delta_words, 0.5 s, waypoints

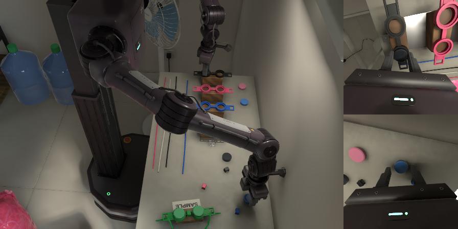R 270 1027 506, 0 100 -1, 18 -1 -98, 50. L 155 972 1111, 0 100 0, -34 0 -94, 35. Base. Camera 1057, 0 76 65, 100 1 0

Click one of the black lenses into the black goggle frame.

R right 2 tipaway 0 L right 1 up 1 tipaway 0 close 34 B500500500
